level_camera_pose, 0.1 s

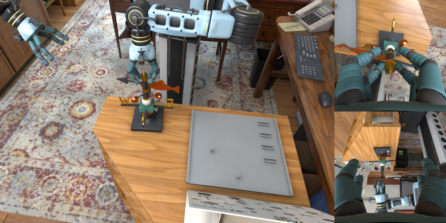R -419 516 762, 64 76 -9, 13 0 99, 112, tips 19 -66 131, 19 66 131, -19 66 131, -19 -66 131. L -77 545 635, 1 99 -14, -100 0 -5, 31, tips 19 24 131, 19 -24 131, -19 -17 133, -19 17 132. Base. Camera 1584, 1 75 66, 100 -1 0
R395629441564576491513500599112t500500500i500500500m500500500r500500500 L481636409501599486400500495031t500500500i500500500m500500500r500500500 B500500500

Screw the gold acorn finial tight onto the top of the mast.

L481636409501599486400500495032t500501500m500498500r500501500
